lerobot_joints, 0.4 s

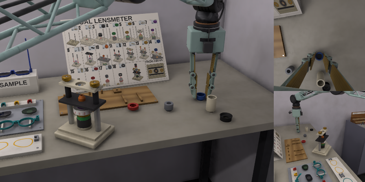R joints -11 76 34 0 71 144, 1107 213 35, 0 0 -100, 74 -68 0, 36. Torso joints 203. Base. Camera 194 -435 547, 61 67 -42, 74 -67 -1
{"j1.pos": -11.2, "j2.pos": 75.7, "j3.pos": 33.9, "j4.pos": 0.0, "j5.pos": 70.7, "j6.pos": 143.8, "grip.pos": 21, "t1.pos": 202.6, "forward.pos": 0.0, "left.pos": 0.0, "turn_left.pos": 0.0}

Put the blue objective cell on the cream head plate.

{"j1.pos": -11.9, "j2.pos": 69.1, "j3.pos": 43.8, "j4.pos": -0.2, "j5.pos": 67.3, "j6.pos": 142.2, "grip.pos": 0, "t1.pos": 202.7, "forward.pos": -0.1, "left.pos": 0.1, "turn_left.pos": 0.0}
